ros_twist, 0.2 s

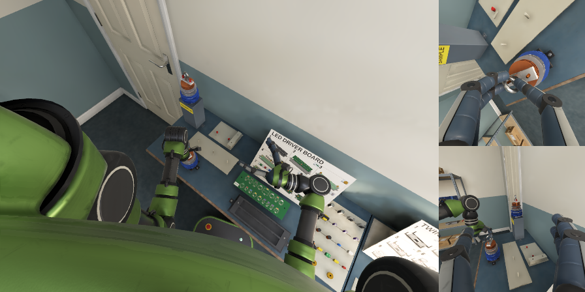R 418 -12 398, 53 85 0, 85 -53 0, 126, tips 0 -75 146, 12 74 147, -12 74 147. L 425 320 185, 46 20 -86, -79 -35 -50, 10, tips 0 12 146, 12 -13 147, -12 -17 147. Camera 92 22 1025, 43 15 -89, 33 -94 0

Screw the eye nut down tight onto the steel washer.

right_twist: {linear: {x: 0.000, y: 0.000, z: 0.000}, angular: {x: 0.00, y: 0.00, z: 0.00}}
right_gripper: {position: 0.126}
right_thumb: {thumb_x: 0.000, thumb_y: 0.000, thumb_z: 0.000}
right_index: {index_x: 0.000, index_y: 0.000, index_z: 0.000}
right_middle: {middle_x: 0.000, middle_y: 0.000, middle_z: 0.000}
left_twist: {linear: {x: 0.001, y: 0.000, z: -0.002}, angular: {x: 0.00, y: 0.01, z: -0.09}}
left_gripper: {position: 0.000}
left_thumb: {thumb_x: 0.000, thumb_y: -0.045, thumb_z: -0.018}
left_index: {index_x: 0.000, index_y: 0.014, index_z: -0.010}
left_middle: {middle_x: 0.000, middle_y: 0.045, middle_z: -0.009}
